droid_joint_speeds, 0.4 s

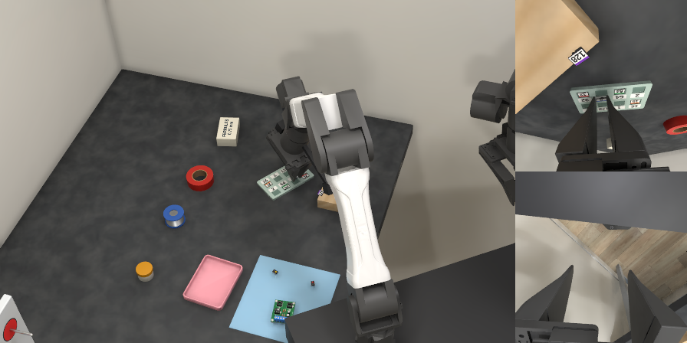R joints 43 12 108 66 88 43, 224 -95 910, -10 -5 -99, 0 100 -5, 75. L joints 4 40 91 27 98 19, 526 277 805, 38 11 -92, -28 96 0, 15. Camera -657 665 2192, 65 -17 -74, -32 -95 -7

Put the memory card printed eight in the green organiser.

[0.00, 0.00, 0.00, 0.00, 0.00, 0.00, 0.00, 0.00, 0.00, 0.00, 0.02, 0.00, 0.02, 0.82]
